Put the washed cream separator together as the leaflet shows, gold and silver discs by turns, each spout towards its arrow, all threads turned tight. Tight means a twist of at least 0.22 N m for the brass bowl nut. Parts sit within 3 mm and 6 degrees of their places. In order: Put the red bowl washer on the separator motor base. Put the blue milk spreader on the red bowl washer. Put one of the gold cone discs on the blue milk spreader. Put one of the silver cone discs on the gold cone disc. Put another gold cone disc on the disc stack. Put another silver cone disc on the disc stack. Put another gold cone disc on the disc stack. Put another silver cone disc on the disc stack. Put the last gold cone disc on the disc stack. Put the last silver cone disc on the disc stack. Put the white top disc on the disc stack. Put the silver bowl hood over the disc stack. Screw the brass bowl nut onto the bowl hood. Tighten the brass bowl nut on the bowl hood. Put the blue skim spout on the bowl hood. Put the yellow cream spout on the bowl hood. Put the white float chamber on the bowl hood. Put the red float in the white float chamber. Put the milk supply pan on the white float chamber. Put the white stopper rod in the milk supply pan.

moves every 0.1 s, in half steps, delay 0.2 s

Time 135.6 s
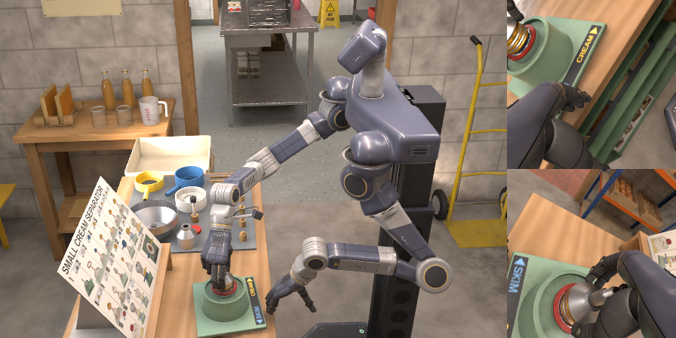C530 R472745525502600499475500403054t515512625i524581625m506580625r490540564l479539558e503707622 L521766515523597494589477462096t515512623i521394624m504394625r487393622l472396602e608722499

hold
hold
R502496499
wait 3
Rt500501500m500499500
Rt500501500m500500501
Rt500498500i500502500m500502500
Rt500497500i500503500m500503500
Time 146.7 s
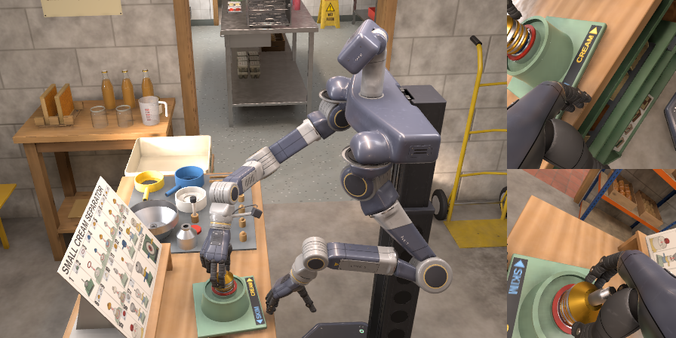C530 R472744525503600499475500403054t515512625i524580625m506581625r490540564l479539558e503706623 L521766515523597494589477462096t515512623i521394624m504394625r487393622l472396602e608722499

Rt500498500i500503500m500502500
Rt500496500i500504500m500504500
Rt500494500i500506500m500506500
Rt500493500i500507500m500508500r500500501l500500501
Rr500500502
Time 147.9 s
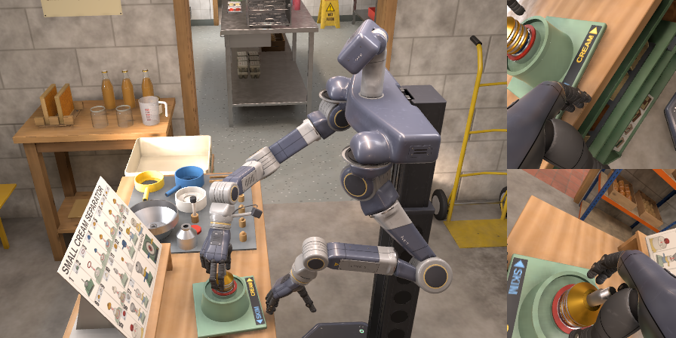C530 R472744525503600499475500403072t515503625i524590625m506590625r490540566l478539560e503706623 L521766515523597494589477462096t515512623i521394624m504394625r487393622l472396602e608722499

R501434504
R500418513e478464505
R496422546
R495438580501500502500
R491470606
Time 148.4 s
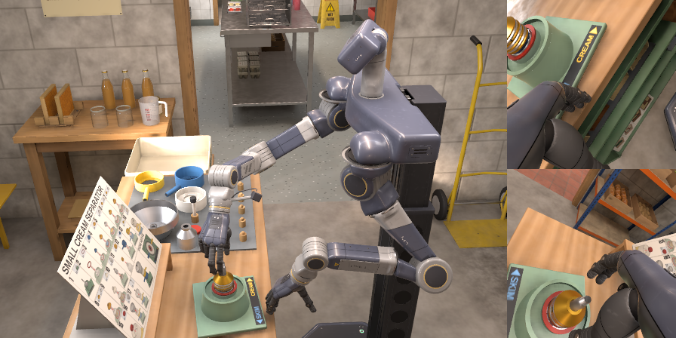C530 R472729527503600499475499403072t515503625i524590625m506590625r490540566l478539560e500701623 L521766515523597494589477462096t515512623i521394624m504394625r487393622l472396602e608722499

R489502618501500502500
R489524620e530536591
R491536617500498500500
R489544613500498500500
R491550611501500502500
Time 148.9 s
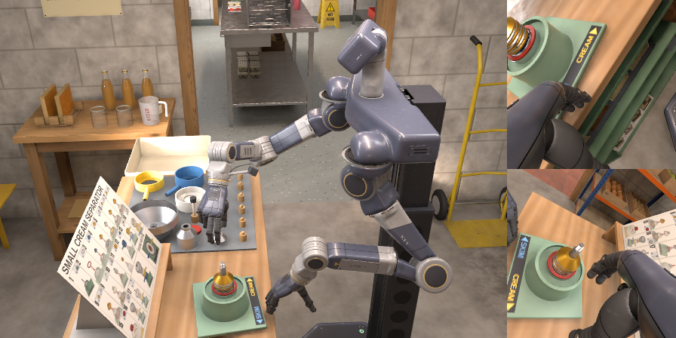C530 R468726556501600498474499403072t515503625i524590625m506590625r490540566l478539560e503706643 L521766516523597494589477462096t515512623i521394624m504394625r487393622l472396602e608722499

R490556609
R489560605e559532552
R489564601
R491568598
R493574587
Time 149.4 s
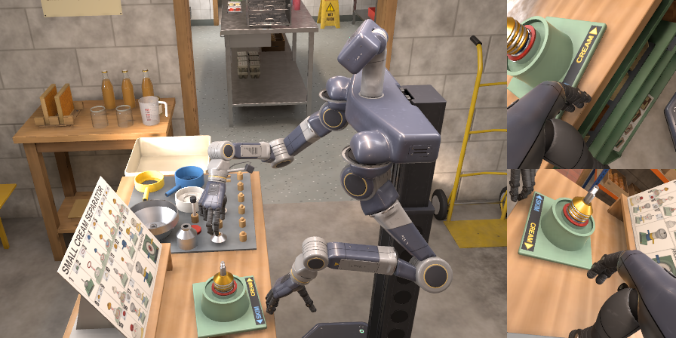C530 R465743588500600498475498403072t515503625i524590625m506590625r490540566l478539560e522719663 L521766516523597494589477462096t515512623i521394624m504394625r487393622l472396602e608722499

R494576571
R498570545
R501560521
R500550506
R501540502e506504498
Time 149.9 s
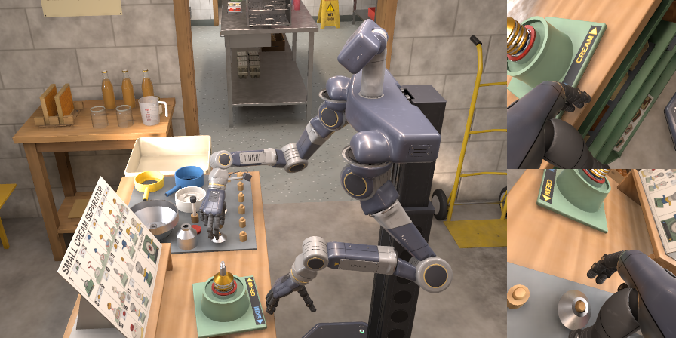C530 R463761604500600498475498403072t515503625i524590625m506590625r490540566l478539560e533725665 L521766516523597494589477462096t515512623i521394624m504394625r487393622l472396602e608722499

R502522499
hold
hold
hold
hold
hold
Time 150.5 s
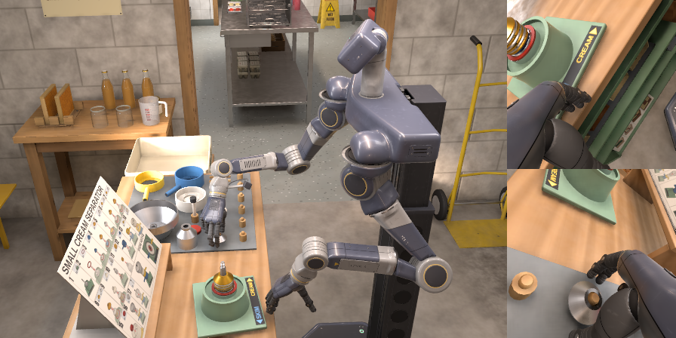C530 R463768604500600499475499403072t515503625i524590625m506590625r490540566l478539560e535726664 L521766516523597494589477462096t515512623i521394624m504394625r487393622l472396602e608722499

R501498497
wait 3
R502500499t500506500i500492500m500492500
R502500499499500503500t500510500i500489500m500488500
Rt500510500i500495500m500494500
Rt500502500i500496500m500496500
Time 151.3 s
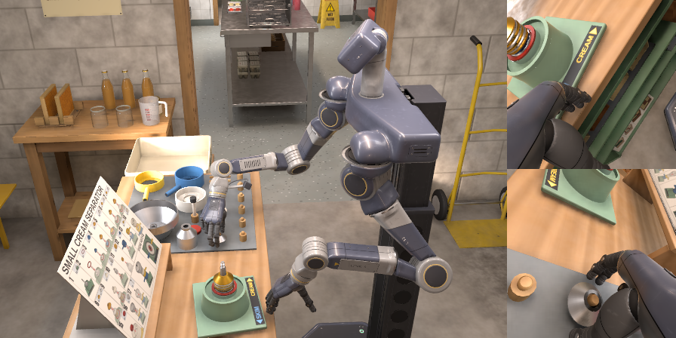C530 R463768604500600498475498403065t515506625i524585626m506586625r490540566l478539560e535726664 L521766516523597494589477462096t515512623i521394624m504394625r487393622l472396602e608722499

Rt500497500
Rt500499500i500499500r500500499l501500499
Rr500500498
Rt500502500i500499500l500500498
Ri500499500
Rr500500499
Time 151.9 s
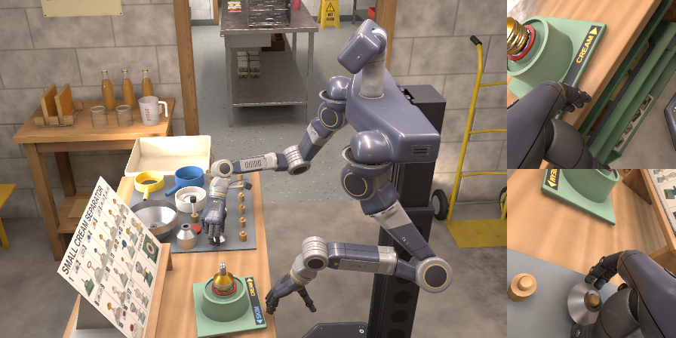C530 R463768604499600498475498403055t515510625i524580626m506580625r490540565l479539559e535726664 L521766516523597494589477462096t515512623i521394624m504394625r487393622l472396602e608722499

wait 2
R503480501
R503456497
R505430477
R507414451
R509414427
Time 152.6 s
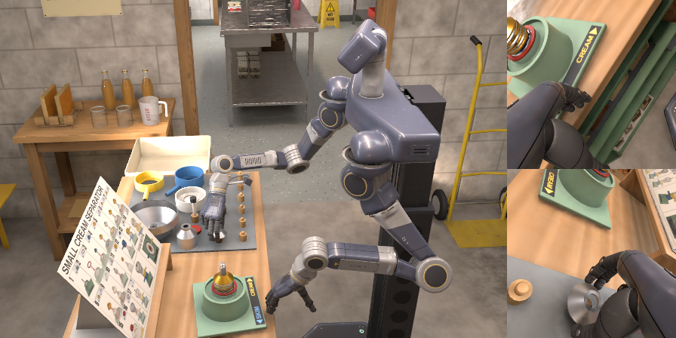C530 R463762603499600498475498403055t515510625i524580626m506580625r490540564l478539558e534726665 L521766516523597494589477462096t515512623i521394624m504394625r487393622l472396602e608722499

R511422408e437468481
R512430397e431464470
R513436394e433462457
R515442392e436462448
R516446389
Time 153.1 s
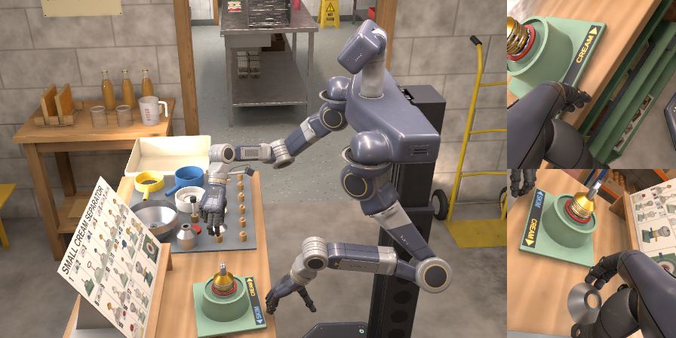C530 R465741580499600498475498403055t515510625i524580626m506580625r490540564l478539558e520718661 L521766516523597494589477462096t515512623i521394624m504394625r487393622l472396602e608722499

R515450387
R514454386
R514460384
R514468384498498501500e466454412
R515486387e478460415
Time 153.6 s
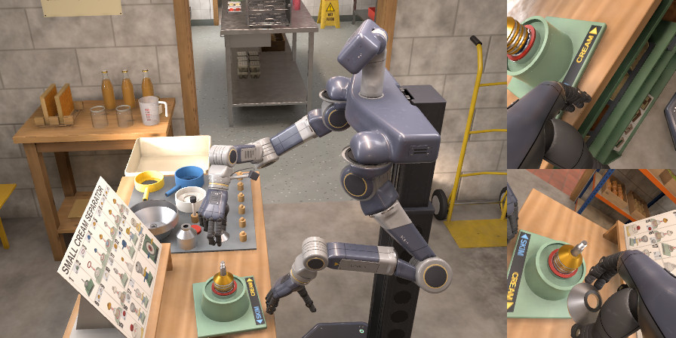C530 R469726546500600499475499403055t515510625i524580626m506580625r490540564l478539558e502705638 L521766515523597494589477462096t515512623i521394624m504394625r487393622l472396602e608722499

R513504401
R509524438
R503536478
R501528502
hold
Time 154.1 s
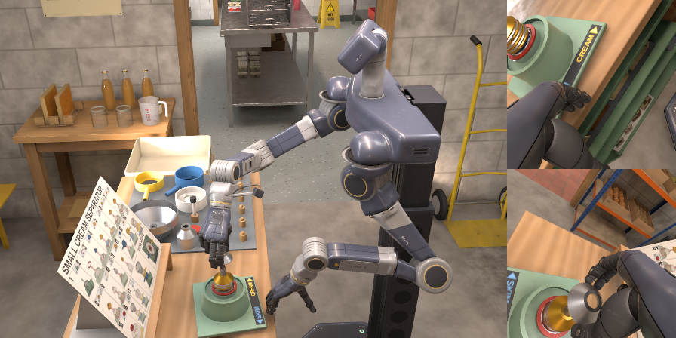C530 R472728524500600499476498403055t515510625i524580626m506580625r490540564l478539558e499699622 L521766515523597494589477462096t515512623i521394624m504394625r487393622l472396602e608722499

R501500504
hold
hold
hold
hold
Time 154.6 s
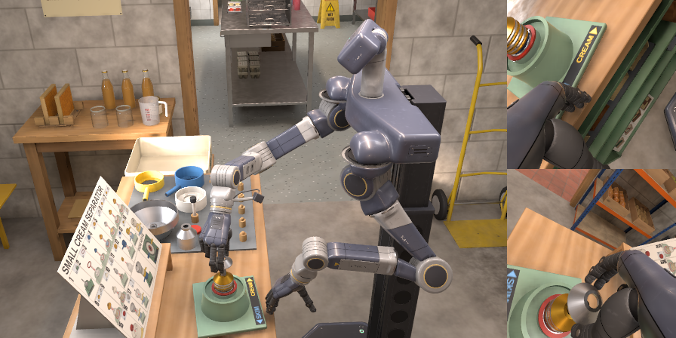C530 R472730524499600498476498403055t515510625i524580626m506580625r490540564l478539558e500701622 L521766515523597494589477462096t515512623i521394624m504394625r487393622l472396602e608722499

R502498506
hold
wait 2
R503500501
R503504501502500499500
R503518503
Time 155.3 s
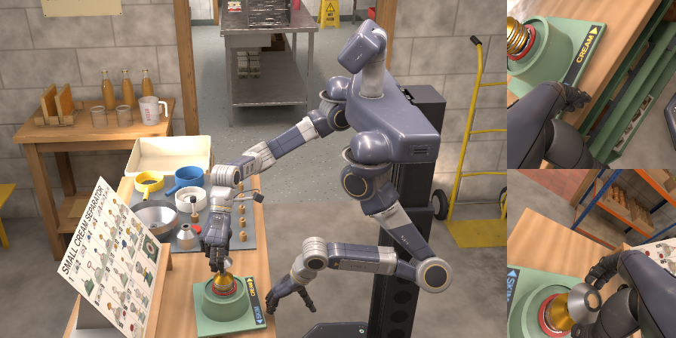C530 R472730525499600498476498403055t515510625i524580626m506580625r490540564l478539558e500701622 L521766515523597494589477462096t515512623i521394624m504394625r487393622l472396602e608722499

R501532502
R501544502
R503548503
R503538503
R501524502
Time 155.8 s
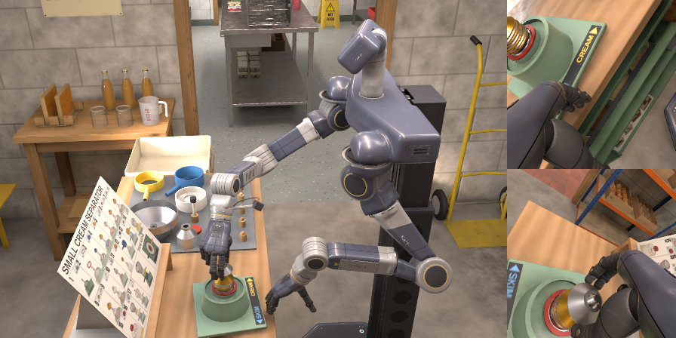C530 R472738525500600499476499403055t515510625i524580626m506580625r490540564l478539558e502704622 L521766515523597494589477462096t515512623i521394624m504394625r487393622l472396602e608722499

R503512501
hold
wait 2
Rt500501500
Rt501500500
Rt500498500i500502500m500502500
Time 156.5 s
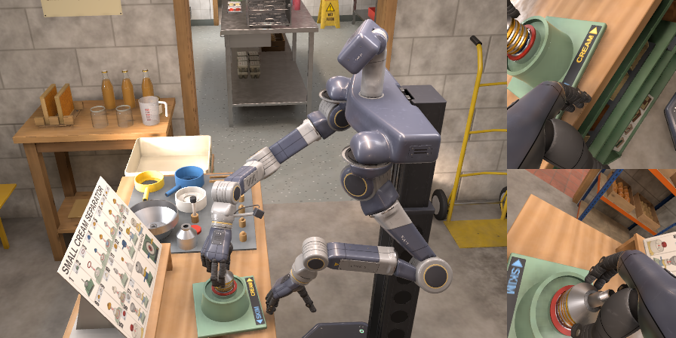C530 R472743525500600499476499403055t515510625i524580626m506580625r490540564l478539558e503706622 L521766515523597494589477462096t515512623i521394624m504394625r487393622l472396602e608722499

Rt500497500i500503500m500503500
Rt500496500i500505500m500505500
Rt500494500i500509500m500509500r500500501l500500501
Rt500496500r500500502
Rl501500501
